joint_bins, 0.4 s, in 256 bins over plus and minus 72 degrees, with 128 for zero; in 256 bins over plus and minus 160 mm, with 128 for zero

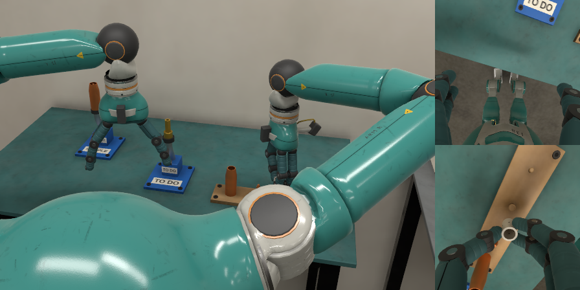R joints 141 93 -108 115 -72 81 32, 459 -304 907, -1 1 -100, -97 -25 0, 10, tips 0 -14 145, 12 14 146, -12 12 146. L joints 133 47 -69 106 -68 97 1, 409 5 993, 0 0 -100, 0 -100 0, 126, tips 0 75 145, 12 -74 147, -12 -74 147. Torso joints 362. Base. Camera -417 -122 1502, 86 -5 -50, -5 -100 1

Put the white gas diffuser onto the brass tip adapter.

143 121 133 115 141 146 127 0 128 128 128 128 128 128 128 128 128 128 128 128 128 128 128 128 255 128 128 128 128 128 128 128 128 128 128 128 128 128
